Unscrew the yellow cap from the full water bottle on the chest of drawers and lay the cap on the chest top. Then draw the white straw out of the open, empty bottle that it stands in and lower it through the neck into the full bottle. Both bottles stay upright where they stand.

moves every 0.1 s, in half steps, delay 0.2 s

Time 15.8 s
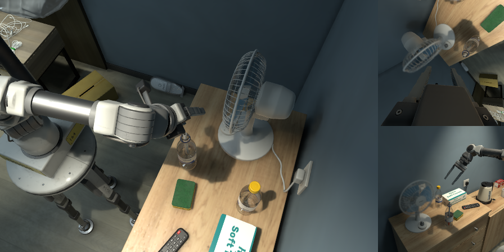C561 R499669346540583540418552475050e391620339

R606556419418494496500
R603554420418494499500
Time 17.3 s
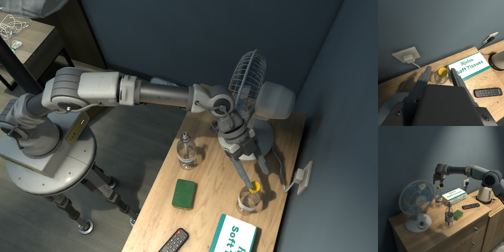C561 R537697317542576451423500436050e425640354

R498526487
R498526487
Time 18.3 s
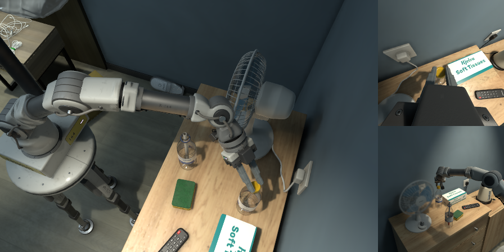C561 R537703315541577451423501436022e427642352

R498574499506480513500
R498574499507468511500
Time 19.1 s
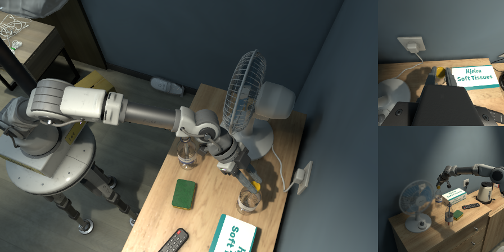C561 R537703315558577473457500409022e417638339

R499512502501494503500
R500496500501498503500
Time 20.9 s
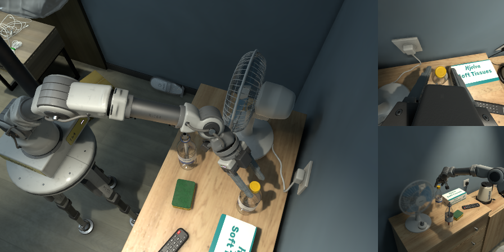C561 R537705315546577456430500428050e424640350

R497500498500506500500
hold
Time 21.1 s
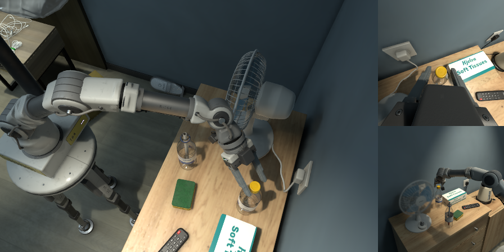C561 R537705315542577451424500436050e426642353

hold
R500500500500500500460
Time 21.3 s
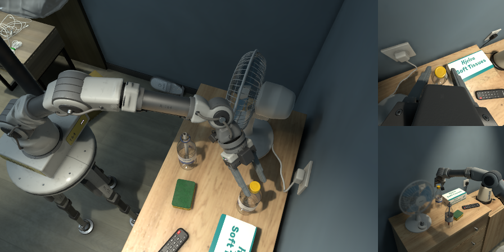C561 R536705315541577451423500436050e426642353

R500500500500500500460
R500500500500500500460
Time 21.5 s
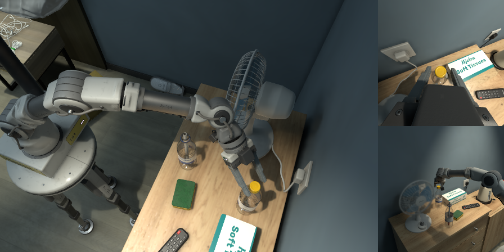C561 R536705315541577451423500436045e426642353

R500500500500498500469
hold
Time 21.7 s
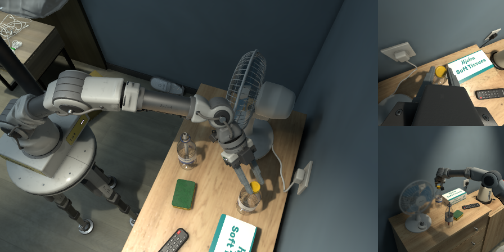C561 R536705315541577451423500436031e426642353

R500500500500500500500
R500508500
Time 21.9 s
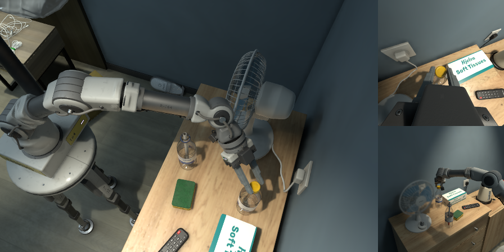C561 R536705315541577451424500436031e426642353

R500522500502500504500
R500530500502490504500
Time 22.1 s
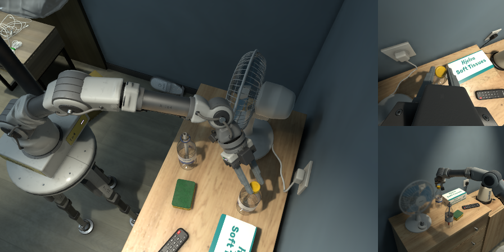C561 R536705315541577451423500436031e426642353

R500532500504472505500
R500532500504448505500
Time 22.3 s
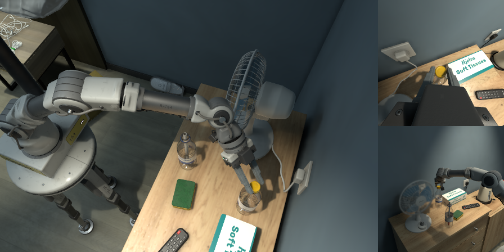C561 R537705315542577451424500435031e426642352

R500534500503428507500
R501534503503416507500
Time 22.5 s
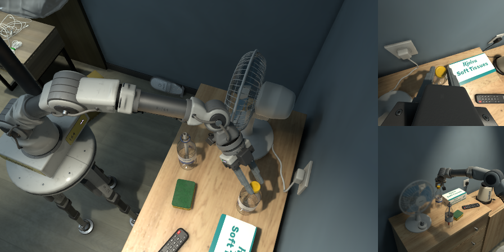C561 R537705315549577459435500424031e423639349

R501534503503410507500
R500532504503408507500e468562361
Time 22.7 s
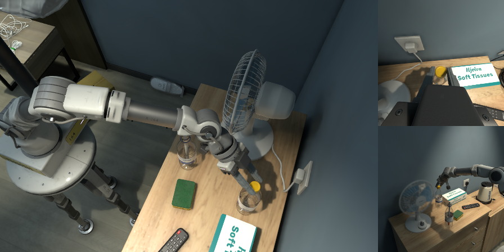C561 R537705315558577473458500409031e417637340

R501530506503408507500
R500528504501408506500
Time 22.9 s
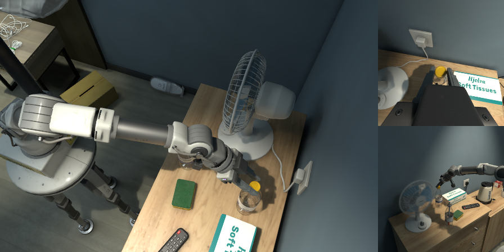C561 R537705316564577491487500401031e413641328

R500528504502408504500
R500524504501416503500
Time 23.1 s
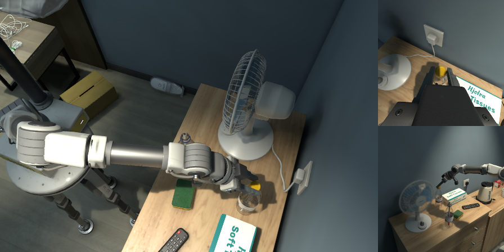C561 R537705316563577511517500401031e413650317

R501518503501428503500
R499514502499450502500
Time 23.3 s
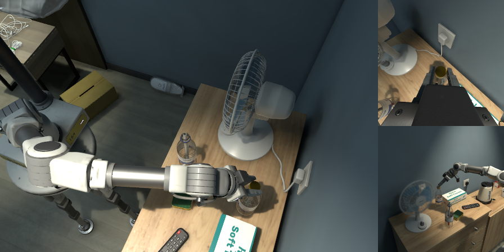C561 R537705316558577528544500410031e417661313

R499508502500474500500
R499504502
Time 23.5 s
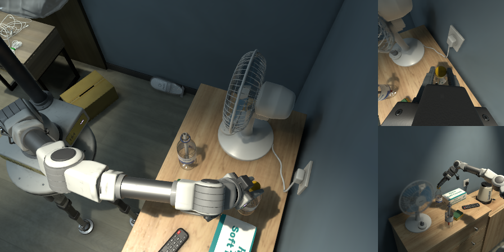C561 R537705316551577539560500420031e423668316

hold
hold
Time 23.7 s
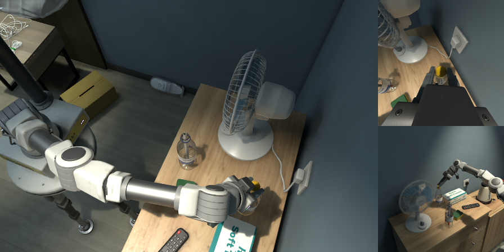C561 R537705316550576540563500422031e424669316

hold
R500504500500500500516
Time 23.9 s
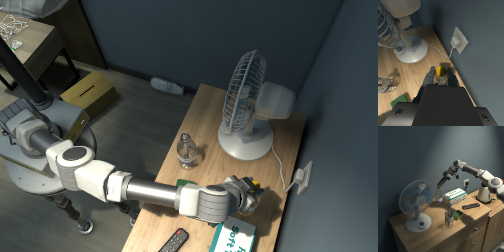C561 R537705316550577540563500422031e425669317

hold
hold
hold
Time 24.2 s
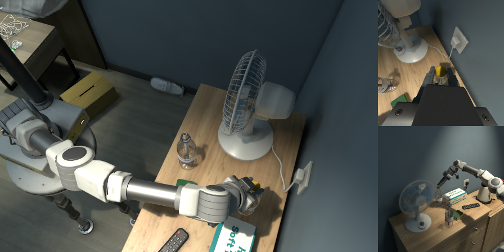C561 R537705317550577540563500422043e424669316

R500500500500504500500
R503498499500522500500
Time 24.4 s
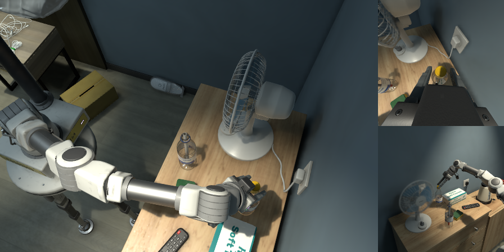C561 R537705316550577540563500422047e424669316

R502496497500542500500
R501494498500566500500
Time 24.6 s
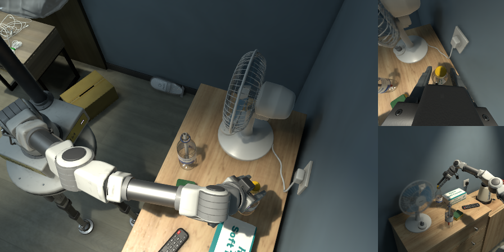C561 R537705317551577539561500421047e422667315

R501500498500586500500e445390525
R498502499500598500500
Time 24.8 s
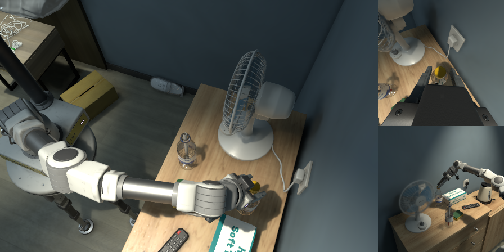C561 R537705316556577530547500412047e416659313

R499502497500600500500
R499500494500598500500
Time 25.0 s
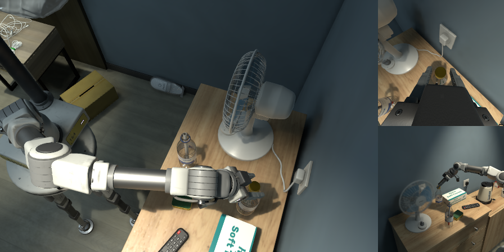C561 R537705316563577512519500402047e412647319

R499498494500600500500e546458636
R499496494500598500500
